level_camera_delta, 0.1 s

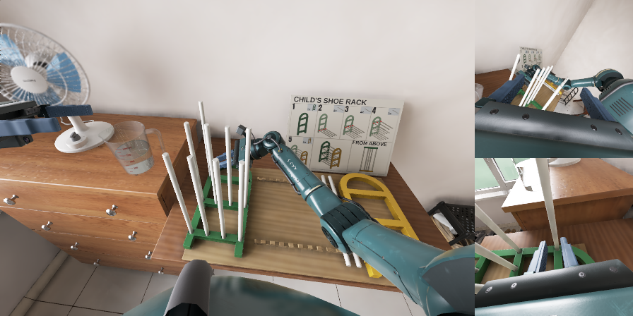R -65 470 495, -87 49 9, 6 -8 99, 26. L -301 173 301, 97 7 24, 25 -29 -92, 110. Base. Camera 582, 0 67 74, 100 0 0

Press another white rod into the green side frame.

R537499494513485484500 L500500500
